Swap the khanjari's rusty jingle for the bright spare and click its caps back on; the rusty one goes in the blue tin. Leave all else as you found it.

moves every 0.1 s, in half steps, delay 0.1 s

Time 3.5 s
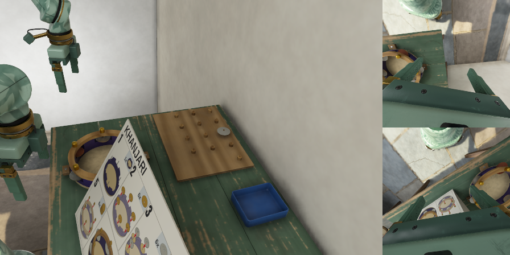C538 R423629370500600500501500600110e409564299 L413627470501600501502499600110e358546508

hold
L500498500
L501496504499500498500
L502490508498500494500
L505484511497500488500
L508480512495498485500
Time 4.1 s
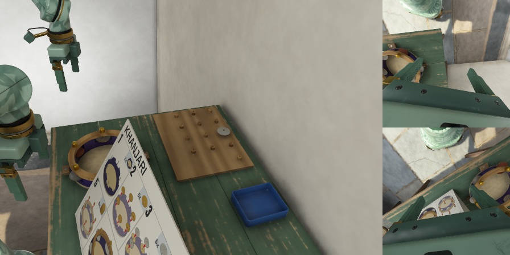C538 R423630370500600500501500600110e409564299 L414626470502600500502500600110e356547509

R498498499 L512478513495500483500e461540524
L515474510494502481500e463550523
L518472505493502477500e465558523
L524470497493506475500e475566520
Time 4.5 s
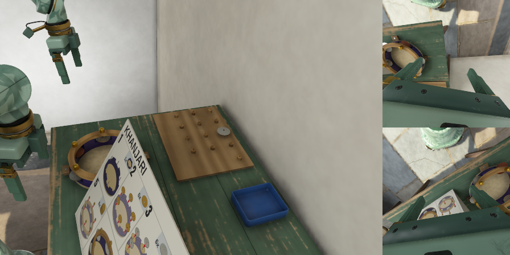C538 R422629369500600500501500600110e409564299 L416621473515599496502504600110e348555514

L528468488494508473500e486572517
R500500500 L534466480493510471500e498582513
L538460472493514471500e511578509
L539458461495516470500e528576502
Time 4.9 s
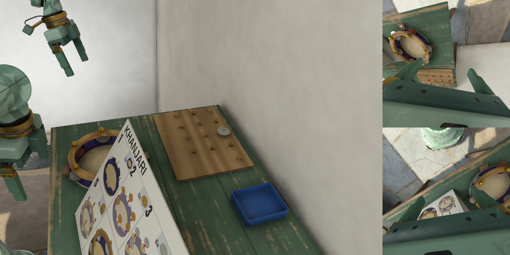C538 R423629369500600500501500600110e409564299 L422615471534593489509509599110e344570518

L539454455497518470500e538566495
L540448451500518471500e546552493
L535448450500518473500
L529448452500516473500
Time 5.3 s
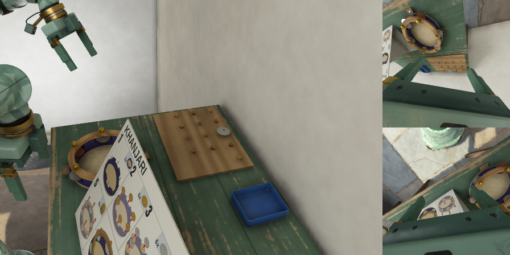C538 R423629370500600500501500600110e409564299 L430605462551584481523508597110e352584517

L523454458501514477500e540520488
L517462466503510482500e536512489
L512470476502508487500e528508490
L506482486e513502496
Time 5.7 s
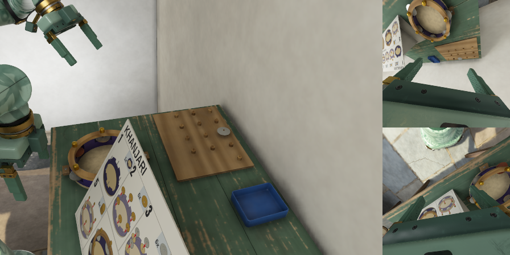C538 R423629370500600500501500600110e409564299 L436595453561575477534501594110e362590514

L500492494499502496500e502500499
hold
hold
hold
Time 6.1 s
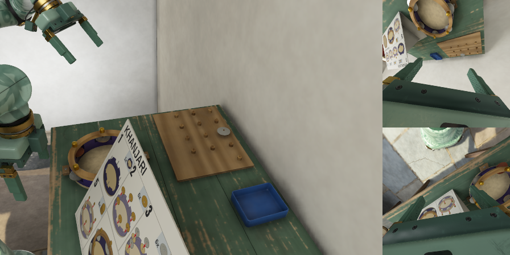C538 R423629370500600500501500600110e409564299 L437593451564573475536500593110e363590514

R524502526500506500460 L502522485503512510460
R551506552500512500460 L504546470508522519460
R565510564500514500460 L506556465509526522460
R564510562502516499460 L504554465509528522460
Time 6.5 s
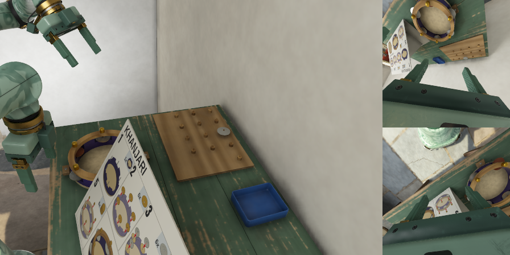C538 R428630375500600499506501600075e411565305 L437598448557578472543500590071e367592512

R562508561502516499466 L502550464509528522460
R563508563502514499500 L500552465509526522468
R563508565502514499500 L502552466509526522500
R559508559501514498500 L503552468509528522500
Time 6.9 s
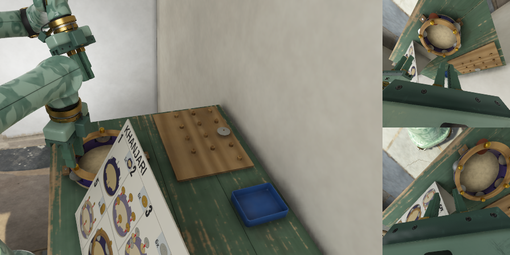C538 R442632387499600500517500599032e413568322 L438609440537588469560503580000e377597506

R536506537501510498500 L503550468509528522500
L500550466509526522500
L502550464509526522500e543520456
L502550466509526522500
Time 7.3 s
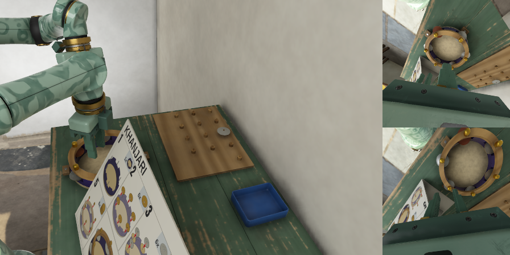C538 R450633396499600500524500597032e412571335 L439621434515594469574510566000e386600498

L503550468509528522500
L502546472508526521500
R500498500 L501530481506516513500
hold
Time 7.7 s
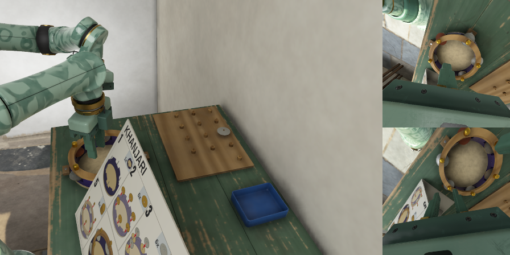C538 R450633396500600500524500597032e412571334 L439632427493596475584520551000e395603488

hold
hold
hold
hold
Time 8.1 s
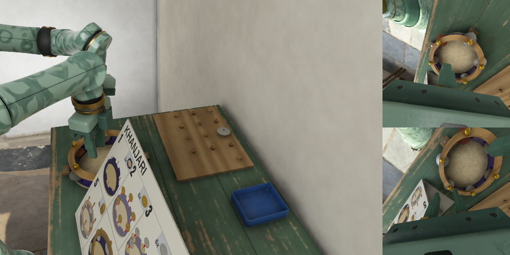C538 R450633396500600500523500597032e412571334 L439633426490597476584521549000e396604487

hold
B500501499
B500503497
B500505495
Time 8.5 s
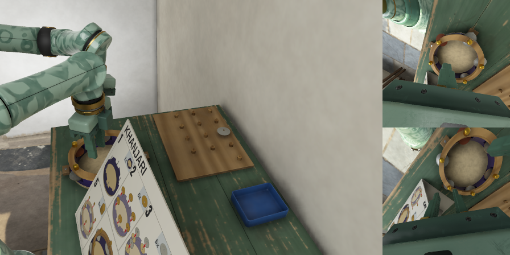C538 R450633396500600501524500597032e412571335 L440633426491597476584521549000e396604487

B500506493
B500507492
B500508491
B500509491
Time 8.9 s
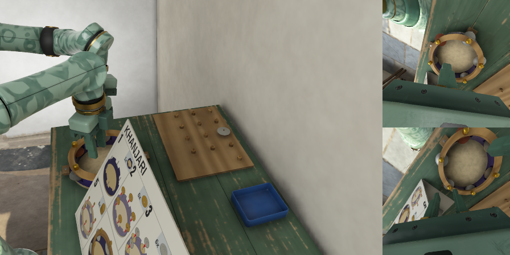C538 R450633396500600501525500597032e411571335 L440633426490597476585521548000e398604488

B499510490
B499510489
B500511488
B500511489
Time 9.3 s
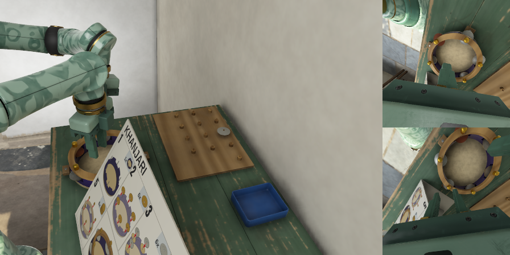C538 R451633396500600500528500596032e409571337 L442633427489597476587521545000e401604490

B500510489
B500509489
B500509490
B500509491
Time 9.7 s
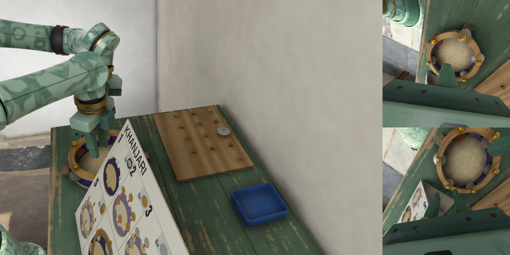C538 R451633396500600500531500595032e408571338 L443633427489597477588521542000e405604491

B500507493
B500505494
B500504496
B500503497
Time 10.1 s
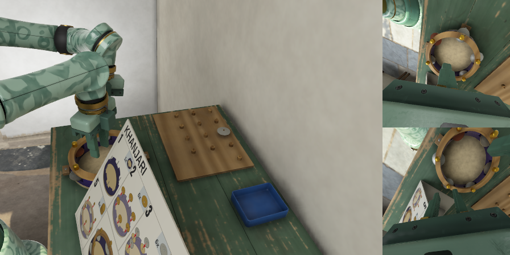C538 R452633396500600500533500594032e407571339 L444633427488597477589521541000e407604492

hold
hold
hold
hold
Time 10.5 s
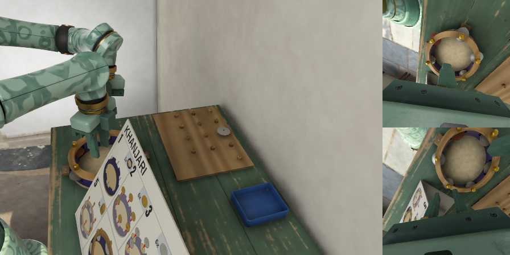C538 R452633396500600500534500594032e407571339 L445633427488597477589521540000e408604493

hold
hold
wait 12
R506528500500514500500 L512540497506500498500
R513556500500528500500 L524580495510500497500
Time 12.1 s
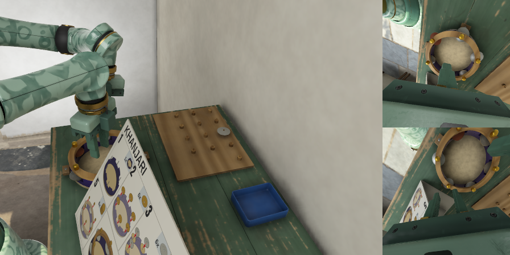C538 R452633396500600501535499594032e407571339 L445633427488597477589520540000e408604493

R516570499498532501500 L530600495512498497500
R515562500498530501500 L530598495512498497500e494556460
R506540500500520500500 L528598496513498496500e493556454
L525592494512498497500
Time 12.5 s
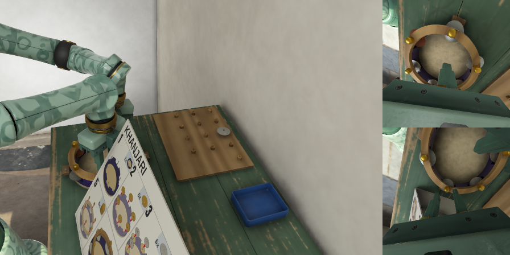C538 R455647396499600500555501584032e407579343 L451654426489598486589516542000e407613486

L515564495507500496500
L504534499503500497500
L501520502
L500516500
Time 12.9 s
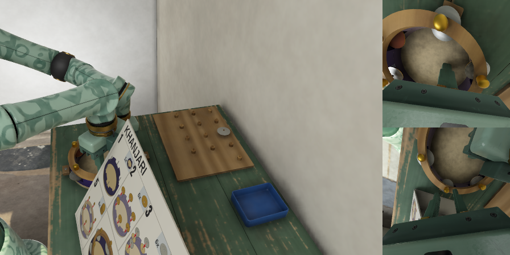C538 R455648396500600500556500583032e407580344 L454666426491599490589513543000e406620480

L500516500
hold
hold
hold
hold
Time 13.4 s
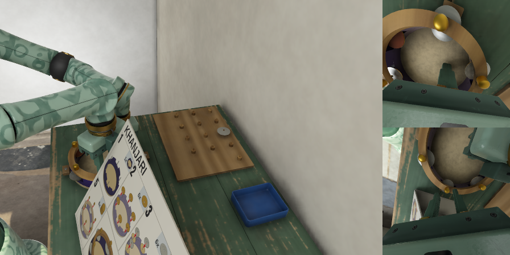C538 R455648396500600500556500583032e407580344 L454666426491599490589512543000e406621479

hold
R504500501
hold
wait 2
R502522501
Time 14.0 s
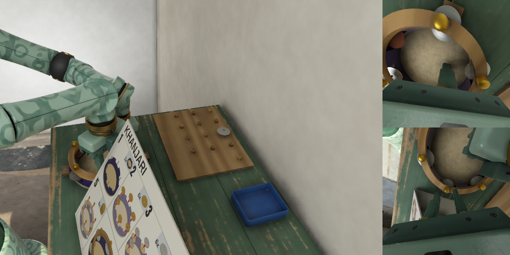C538 R455648396500600500556500583032e407581344 L454666426491599491589512543000e406621479

R504542501
R502538501
R502520501
hold
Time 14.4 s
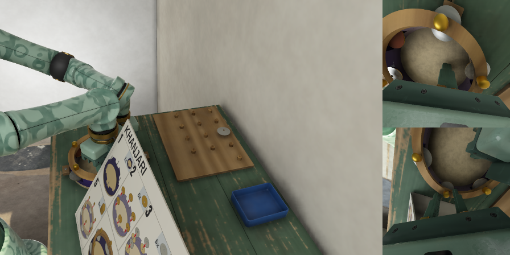C538 R455654396500600500556500583032e406584345 L454666426491599491589512543000e406621479

hold
R502500499500500500468
hold
hold
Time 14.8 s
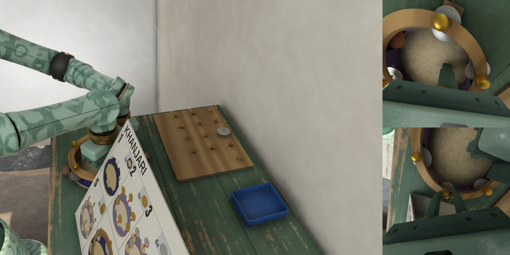C538 R455655396500600500556500583016e406585345 L454666426491599491589512543000e406621479

hold
R502498499
R502492499
R502484499
R502470499
R500468500
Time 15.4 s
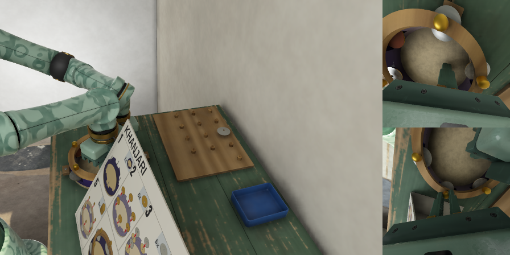C538 R455653396500600500556500583014e406584345 L454666426491599491589512543000e406621479

R500478500500500500500
hold
R502500501
hold
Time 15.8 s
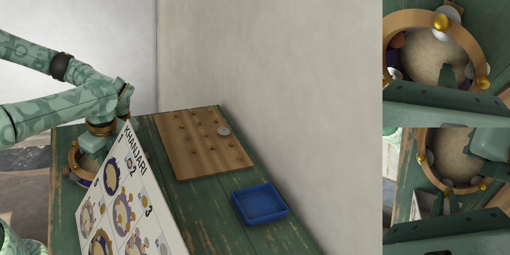C538 R455648396500600500556500583014e407581344 L454666426491599491589512543000e406621479

hold
hold
R463498503
R422496504
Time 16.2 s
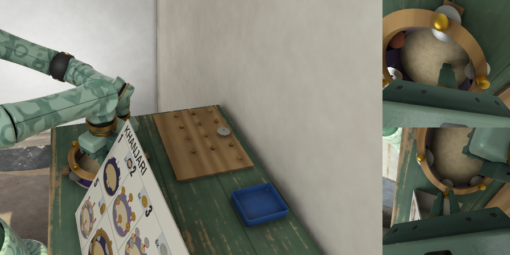C538 R455648396500600500556500583014e407581344 L454666426491599491589512543000e406621479

R406496499
R410502491
R437522464499500502500e499512440
R467544437
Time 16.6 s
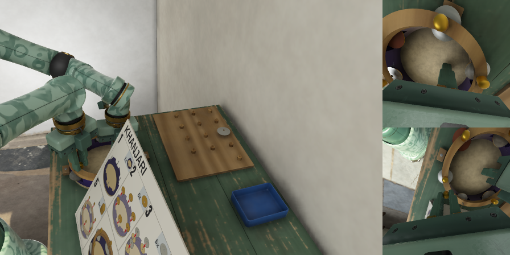C538 R436648396501600500556499583014e407578332 L454666426491599490589512543000e406621479

R483558424
R489560422
R490558424
R491556428
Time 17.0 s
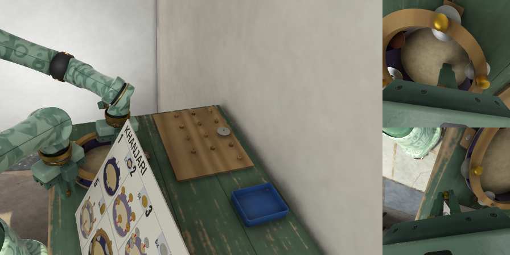C538 R432660380500600500556500583014e406583317 L454666426491599491589512543000e406621479

R495538456
R499522484
hold
hold
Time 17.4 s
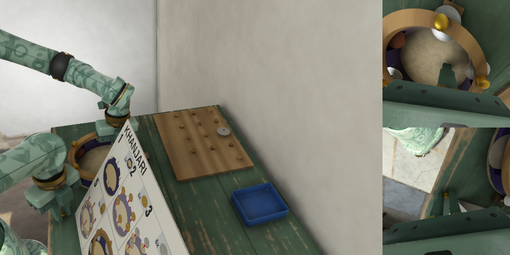C538 R430667372500600500556500583014e403588309 L454666426491599491589512543000e406621479

hold
R502500499500500500518
hold
hold
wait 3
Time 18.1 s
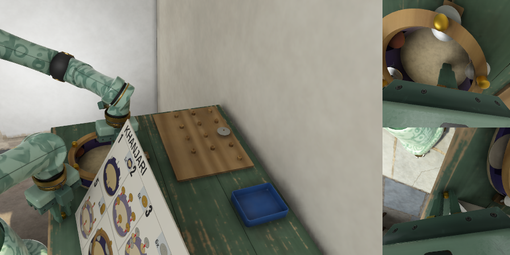C538 R430667372500600500556500583028e403588309 L454666426491599491589512543000e406621479

R502494501
R502462501
R501430502500498500500
R501422502500486500500
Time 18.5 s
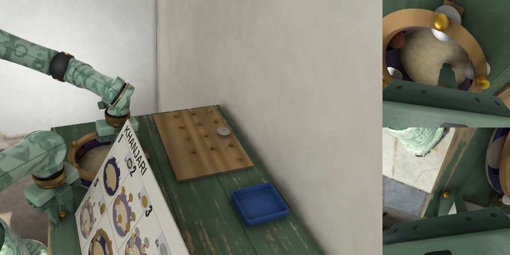C538 R430666372500600500556500583032e403586309 L454666426491599491589512543000e406621479

R501438504500472500500
R503454516500466500500
R503470530500464500500
R505484544498464501500
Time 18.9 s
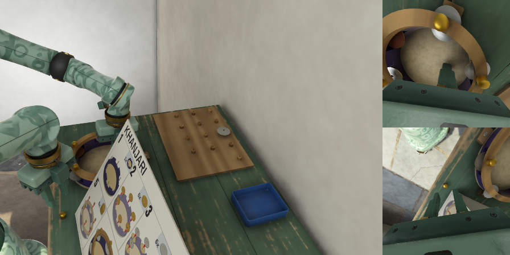C538 R430650373501600500541499591032e404576309 L454666426491599491589512543000e406621479

R505494553499466502500
R504498557501466502500
R505500559500464500500
R506500561500464500500
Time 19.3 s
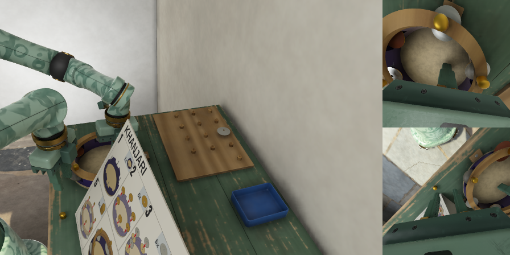C538 R431648382500600500519500598032e406574319 L454666426491599491589512543000e406621479

R506500561502466499500
R506502561502466499500
R506502555500468500500
R505500536500480500500
